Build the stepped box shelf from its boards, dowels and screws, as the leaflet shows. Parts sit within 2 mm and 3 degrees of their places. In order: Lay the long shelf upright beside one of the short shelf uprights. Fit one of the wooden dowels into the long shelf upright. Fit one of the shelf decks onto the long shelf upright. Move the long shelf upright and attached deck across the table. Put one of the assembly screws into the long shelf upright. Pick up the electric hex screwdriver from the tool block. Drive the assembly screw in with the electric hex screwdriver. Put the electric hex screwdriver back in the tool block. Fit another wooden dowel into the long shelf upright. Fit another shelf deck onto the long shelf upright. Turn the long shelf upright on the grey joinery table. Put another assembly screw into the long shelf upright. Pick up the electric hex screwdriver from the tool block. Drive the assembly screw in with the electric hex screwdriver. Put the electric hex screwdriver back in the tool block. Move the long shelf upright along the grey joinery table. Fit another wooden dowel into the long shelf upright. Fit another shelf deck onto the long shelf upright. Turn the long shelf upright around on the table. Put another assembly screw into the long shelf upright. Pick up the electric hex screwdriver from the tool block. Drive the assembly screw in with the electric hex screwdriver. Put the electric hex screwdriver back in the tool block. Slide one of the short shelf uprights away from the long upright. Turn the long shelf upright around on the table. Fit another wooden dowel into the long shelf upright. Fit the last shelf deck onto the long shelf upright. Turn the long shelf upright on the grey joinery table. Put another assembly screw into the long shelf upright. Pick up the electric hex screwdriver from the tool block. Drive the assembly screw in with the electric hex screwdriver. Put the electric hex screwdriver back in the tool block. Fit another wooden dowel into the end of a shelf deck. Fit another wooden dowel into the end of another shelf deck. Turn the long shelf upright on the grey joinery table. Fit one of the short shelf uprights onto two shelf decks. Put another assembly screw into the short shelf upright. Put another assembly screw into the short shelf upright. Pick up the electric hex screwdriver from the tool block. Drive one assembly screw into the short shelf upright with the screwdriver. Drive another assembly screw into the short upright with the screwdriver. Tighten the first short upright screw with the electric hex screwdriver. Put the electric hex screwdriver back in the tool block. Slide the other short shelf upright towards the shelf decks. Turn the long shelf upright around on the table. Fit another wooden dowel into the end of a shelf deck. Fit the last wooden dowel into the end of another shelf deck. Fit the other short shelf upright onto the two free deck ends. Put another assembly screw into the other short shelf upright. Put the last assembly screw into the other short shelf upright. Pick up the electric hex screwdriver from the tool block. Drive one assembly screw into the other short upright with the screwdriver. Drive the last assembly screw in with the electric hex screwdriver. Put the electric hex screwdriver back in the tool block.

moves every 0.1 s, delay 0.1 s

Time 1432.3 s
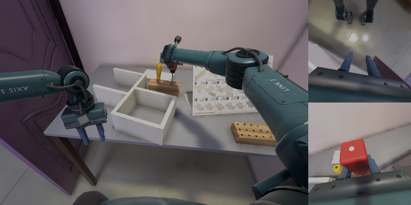C541 R526589438519556581597498478042e558544334 L451602317504598481403499476040e400528275 E478542

hold
hold
hold
hold
R500502499
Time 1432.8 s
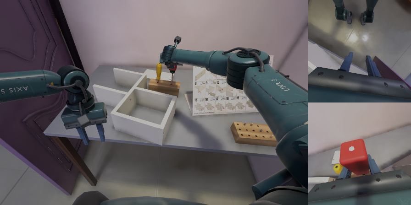C541 R525589437520555581597498478042e559544334 L451602317504598481403499476040e400528275 E478542

R501502502
R502502503
R502502504
R502502503
hold
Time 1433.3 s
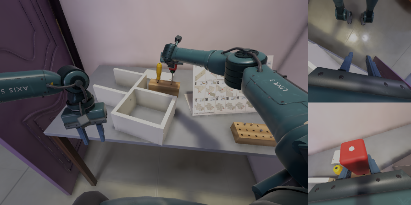C541 R526590439519557580597499478042e558544334 L451602317504598481403499476040e400528275 E478542

hold
hold
hold
R503502501
R505502501
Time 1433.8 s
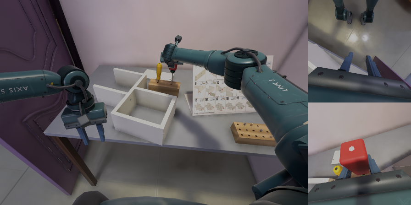C541 R526589439519557580598499478042e557544334 L451602317504598481403499476040e400528275 E478542

hold
R504502500
hold
hold
hold
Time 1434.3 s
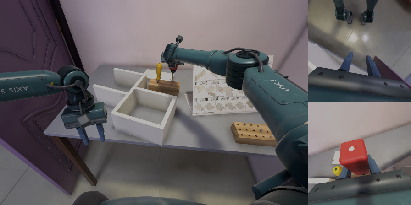C541 R527589439518557580598500478042e559544334 L451602317504598481403499476040e400528275 E478542

R501502500
R499502500
R497502500499501498500
R497502500
R498502501
